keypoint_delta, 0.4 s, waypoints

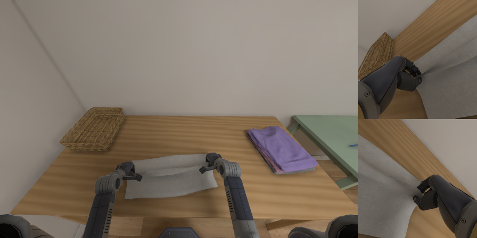R 180 689 344, 0 100 4, -12 -4 99, 2, tips 16 43 121, 19 60 125, 5 60 125, -12 56 121, -27 57 110. L -266 689 293, 0 100 5, 12 5 -99, 3, tips 16 -42 122, 20 -60 126, 4 -60 125, -13 -55 122, -28 -56 110. Base. Head 0 42. Camera 1542, 0 67 74, 100 0 0

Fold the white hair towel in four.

R501461504498499509499499500t503526486i500482493m500490496r500500500l500500500 L498460506500501508502501499t504471485i500521491m501509496r500500500l500500500 B500500500 E500501
